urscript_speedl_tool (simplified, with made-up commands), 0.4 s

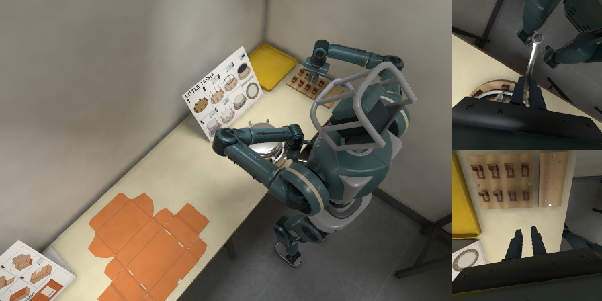R 360 1218 1054, 0 100 0, 87 0 -50, 18. L 239 1273 650, 15 99 -1, -37 5 -93, 12. Base. Camera 1381, -6 88 48, 100 6 0

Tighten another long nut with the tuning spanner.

right: speedl(in_tool([0.000, 0.000, 0.000, 0.00, 0.00, 0.00]), a=5)
right: rq_move(212)
left: speedl(in_tool([-0.072, -0.020, -0.020, 0.21, 0.06, -1.05]), a=5)
left: rq_move(255)
set_base([0.000, 0.000, 0.000])
